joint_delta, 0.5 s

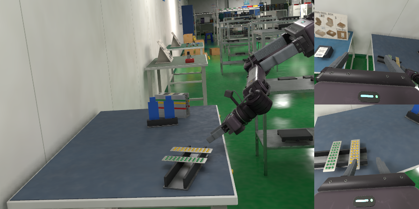R joints 49 41 -87 115 -8 -92 -71, 502 -131 79, 74 -30 -60, -37 -93 1, 58. L joints -35 72 76 141 -71 -5 -61, 452 318 400, 85 -18 -49, -17 -98 6, 110. Torso joints 731. Base. Camera 693 1102 502, 0 -97 -23, -100 2 -8

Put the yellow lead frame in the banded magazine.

R509399475434495470525500 L500500500501500500501500 B500500500
